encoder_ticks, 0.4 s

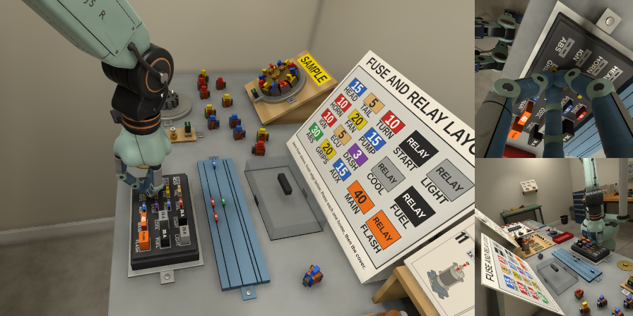R joints -37 20 117 -3 39 45, 307 260 65, -7 1 -100, 99 -9 -7, 0, tips 0 -7 147, 6 3 146, -6 3 146. Torso joints 270. Base. Camera 311 -172 520, 29 69 -66, 95 -31 9
1624,2276,3382,2009,2492,2561,0,0,-7,147,6,3,146,-6,3,146,270,0,0,2048

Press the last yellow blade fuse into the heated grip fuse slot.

1628,2283,3339,2013,2532,2554,6,0,-16,146,14,8,146,-13,8,146,270,0,0,2048
